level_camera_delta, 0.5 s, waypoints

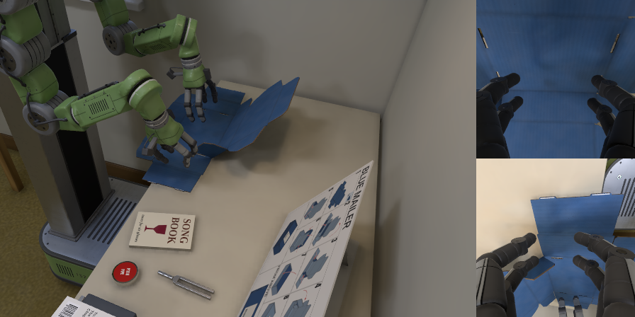R -121 723 803, 27 94 19, -91 19 37, 50, tips 19 -33 147, 18 33 147, -18 33 146, -18 -33 147. L -65 720 1033, 23 97 -8, 29 1 96, 95, tips 18 55 147, 18 -56 147, -18 -56 147, -18 56 147. Base. Camera 802, 4 67 74, 100 -6 0

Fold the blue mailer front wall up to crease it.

R501501500500500500500t500500500i500500500m500500500r500500500 L510478508509501526501t500500500i500500500m500500500r500500500 B500500500
